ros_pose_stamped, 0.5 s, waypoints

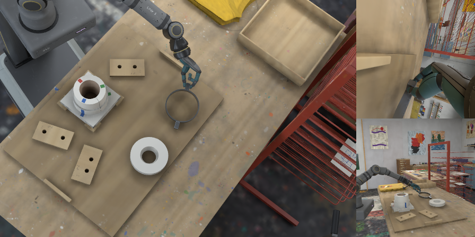R 616 308 55, 49 -57 -66, 76 65 0, 2, tips 13 29 104, 14 51 104, 5 37 56. Base. Camera 1091 -343 1847, -20 28 -94, 58 80 12
pose: {position: {x: 0.6161, y: 0.3084, z: 0.0552}, orientation: {x: 0.382, y: 0.826, z: -0.174, w: 0.377}}
gripper: {position: 0.0024}
thumb: {thumb_x: 0.0132, thumb_y: 0.0287, thumb_z: 0.1038}
index: {index_x: 0.0135, index_y: 0.0505, index_z: 0.1044}
middle: {middle_x: 0.0053, middle_y: 0.0368, middle_z: 0.0560}
base: {forward: 0.0000, left: 0.0000, turn_left: 0.000}

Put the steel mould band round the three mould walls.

pose: {position: {x: 0.6356, y: 0.2856, z: 0.1439}, orientation: {x: 0.381, y: 0.825, z: -0.177, w: 0.379}}
gripper: {position: 0.0000}
thumb: {thumb_x: 0.0168, thumb_y: 0.0590, thumb_z: 0.0880}
index: {index_x: 0.0191, index_y: 0.0221, index_z: 0.0880}
middle: {middle_x: 0.0054, middle_y: 0.0378, middle_z: 0.0525}
base: {forward: 0.0001, left: 0.0000, turn_left: 0.000}
